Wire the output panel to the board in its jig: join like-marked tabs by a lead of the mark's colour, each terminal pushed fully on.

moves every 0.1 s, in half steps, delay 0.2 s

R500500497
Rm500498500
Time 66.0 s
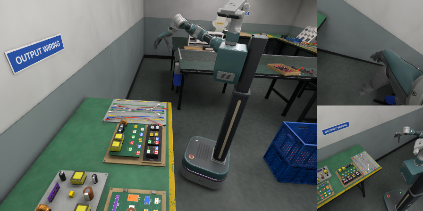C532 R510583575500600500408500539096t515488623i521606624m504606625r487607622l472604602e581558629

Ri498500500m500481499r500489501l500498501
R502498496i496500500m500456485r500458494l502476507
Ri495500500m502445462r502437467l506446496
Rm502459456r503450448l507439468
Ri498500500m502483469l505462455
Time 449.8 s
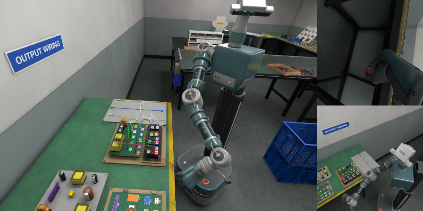C532 R532675364450573547440510421001t515535625i516557627m507544574r490540566l479539560e551612438

Ri502491497m500500497r500500497l501500497
Rm500500497r500500497
Rt501510497i501491497m500500497r500500497l501501498
Rm500500497r500500497l500500498
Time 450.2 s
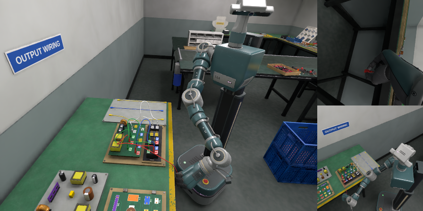C532 R532675364450573547440510421000t515535624i517556625m507544571r490540563l479539557e551612438

hold
Rm500500497r500500497l500500498
hold
Rm500500497r500501498l500501498
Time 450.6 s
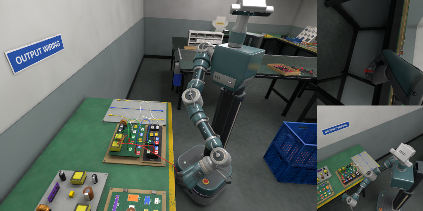C532 R532675364450573547440510421000t515535624i516556625m507544567r490540559l479540554e551612438

R502494503499498498500t502511496i502489496m500500497l500501498
R507472512495494494500t502512496i502488496r499501499
R510448523491488489500m500501498r499501499l500501499
R510434530487484487500l500501499
R513420533486480485500r500501499e410492550
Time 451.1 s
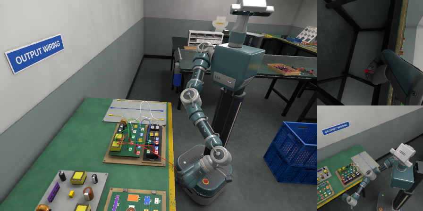C532 R533671365450575544443510418000t515536624i516556625m507544564r490541557l478541552e542612442

R512408539485476481500r500501499e404472549
R501402544485476481500e400456554
R487404545485476481500e409460563
R473408546485478481500e419468572
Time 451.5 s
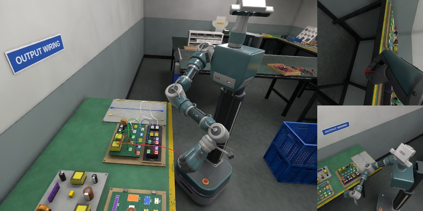C532 R535654371454585527458506410000t515536624i516556626m507545563r490542556l478542551e522608453

R458412547487478483500e427476582
R441428551487478483500e435492599
R428452554487480483500
R416482552488482484500t501512496i502487495r500501500
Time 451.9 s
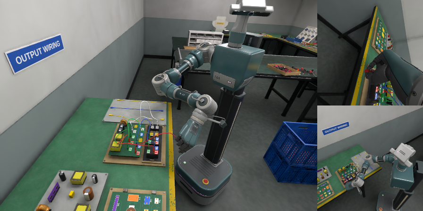C532 R529636380463592510474500403000t515536624i516556626m507545563r490542556l478542551e506603471

R411506546489484489500
R416514532492490493500
R429512519496494495500
R448508508
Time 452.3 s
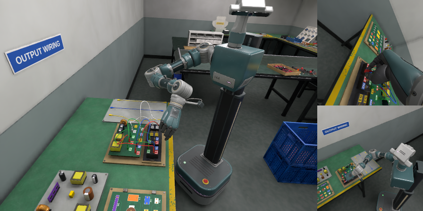C532 R511633390472596497486493401000t515536624i516556625m507545563r490543556l478542551e498603493

R464506503
R483504501
R496500501
hold
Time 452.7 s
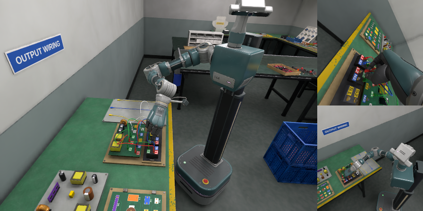C532 R500635392474596496488493401000t515536624i516556625m507545563r490543556l478542551e497602498

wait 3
R504500499
R506500498
hold
hold
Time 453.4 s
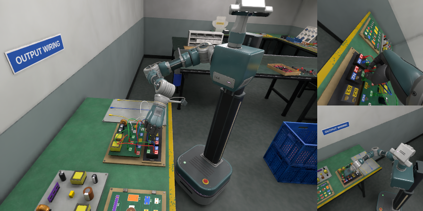C532 R500635392474596496488492401000t515536624i516556625m507545563r490543556l478542551e497602498

hold
R506512498
R510524497
R510522497
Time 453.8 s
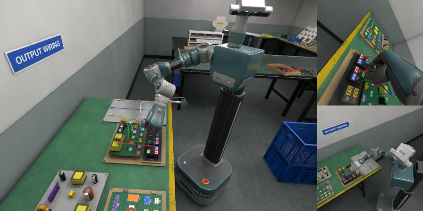C532 R500636392474596496488492401000t515536624i516556625m507545563r490543556l478542551e497603498

R507510499499500498500
R503502500500500487500
R503500500499500476500
R503500500498502468500e497494512
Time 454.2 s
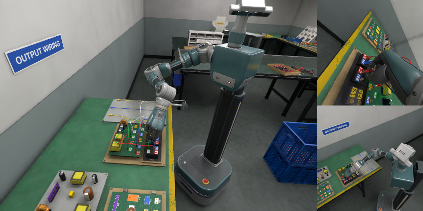C532 R501639392477597496488493401000t514536624i516556625m507545563r490543556l478542551e498604498

R504500502497502467500
R503500500497500467500
R503502500497500470500
R503502500498500481500
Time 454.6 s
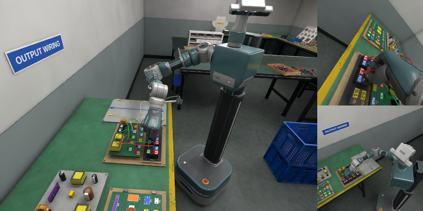C532 R502639392504600494485494401000t513536624i516556625m507545563r490543556l478542551e498604500

R503502500499500493500
hold
R506502501
hold
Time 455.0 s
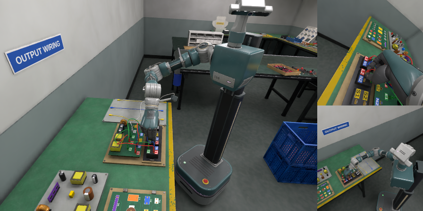C532 R502639392510599493485494401000t513536624i516556625m507545563r490543556l478542551e498604501

hold
R504504499
R503506500t504514495i503485494
R503510500t504515495
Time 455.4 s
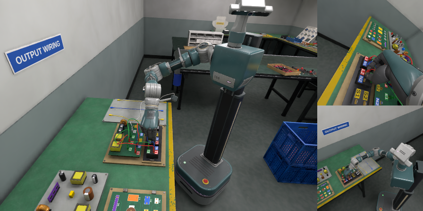C532 R502639392510599493485494401000t513536624i516556625m507545563r490543556l478542551e498604501

R504512499
R506510501i502485494
hold
hold
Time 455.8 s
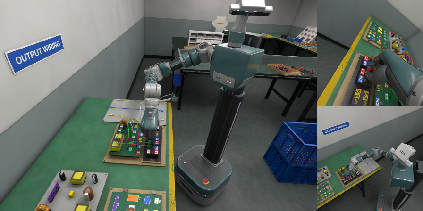C532 R502640392510599492485494401000t513536624i517556625m507545563r490543556l478542551e498605501

Rt504518493i502482492
Rt505526489i504474487
R506512501
R504514502t505527489
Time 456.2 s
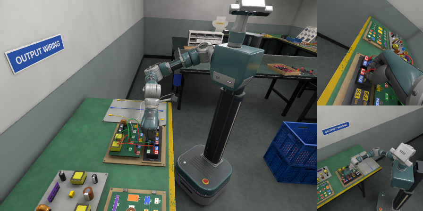C532 R502640392510599492485494401000t513536623i516555625m507545563r490543556l478542551e498605501

R504516502i505474487
R504518502
hold
R504518502
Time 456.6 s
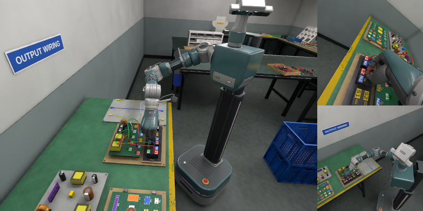C532 R502640392510599492485494401000t512537623i516556625m507545563r490543556l478542551e498605501

hold
hold
R504520502t507530486i506469484
R504522502t508533484i507467481
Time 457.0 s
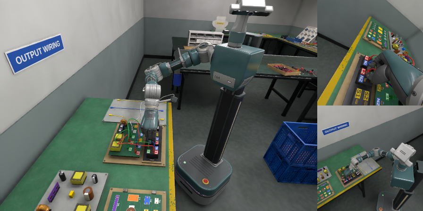C532 R502640392510599492485493401000t512537623i516556625m507545563r490543556l478542551e498605501

R504526502i507466481
R505528504t507533483
Rt507534483i507466480
hold
